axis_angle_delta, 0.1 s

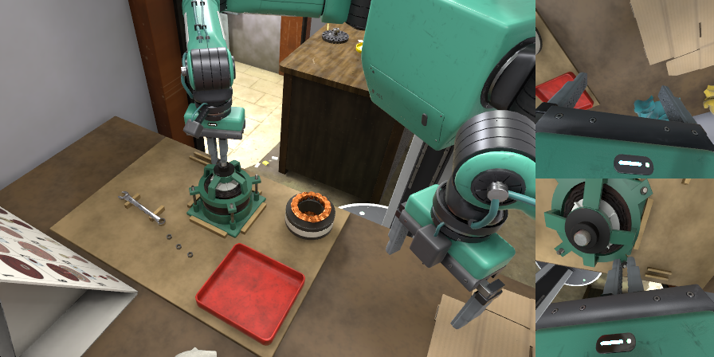R 555 -82 917, -1 -1 -100, 83 -56 0, 9. L 442 369 1015, 0 0 -100, 0 100 0, 110. Base. Camera 754 502 1446, -35 -63 -69, -89 46 2

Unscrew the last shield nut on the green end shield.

right position: 0.0 0.0 -0.1; rotation: 0.08 -0.01 1.00 5.5; gripper: 0.6
left position: 0.0 0.0 0.0; rotation: 0.91 -0.41 -0.03 0.1
base: 0.0 0.0 0.0
